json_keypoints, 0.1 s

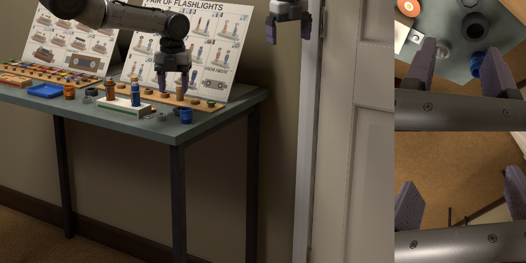R 103 -250 207, 0 -3 -100, 4 -100 3, 94. L 155 72 82, 0 1 -100, -47 -88 0, 53. Base. Camera -1505 541 609, 89 -29 -36, -31 -95 -1
{"right": {"points": [103.0, -246.0, 326.8, 100.9, -193.3, 204.9, 105.3, -307.1, 208.8]}, "left": {"points": [155.2, 70.8, 202.0, 137.6, 39.6, 81.8, 171.8, 103.6, 82.1]}, "base": [0.0, 0.0, 0.000]}

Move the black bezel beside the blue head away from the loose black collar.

{"right": {"points": [103.1, -245.9, 326.7, 101.0, -193.0, 204.9, 105.4, -306.8, 208.7]}, "left": {"points": [145.5, 55.8, 176.0, 128.0, 24.3, 55.9, 162.1, 88.4, 56.1]}, "base": [-0.1, -0.1, 0.000]}
